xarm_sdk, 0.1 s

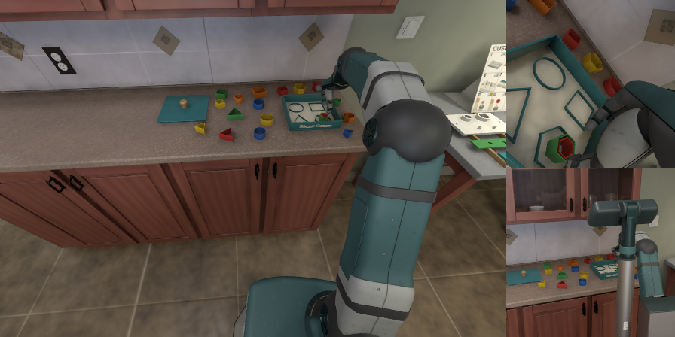R 733 -27 986, 3 -17 -98, 98 18 0, 23, tips 15 20 125, 15 74 126, 6 44 75. Base. Head 6 50. Camera 17 181 1426, 64 7 -76, 11 -99 0
arm.set_servo_cartesian([732.8, -26.7, 985.8, 180.0, 10.0, 100.2])
arm.set_gripper_position(207)
arm.move_thumb(15.3, 20.3, 124.6)
arm.move_index(15.3, 73.8, 126.0)
arm.move_middle(6.4, 43.6, 75.2)
base.move(0.0, 0.0, 0.0)
head.move(6.1, 49.7)

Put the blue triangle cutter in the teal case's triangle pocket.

arm.set_servo_cartesian([732.8, -26.7, 985.8, 179.9, 9.9, 100.3])
arm.set_gripper_position(573)
arm.move_thumb(15.4, -4.7, 124.6)
arm.move_index(20.3, 97.8, 126.0)
arm.move_middle(3.4, 71.5, 118.2)
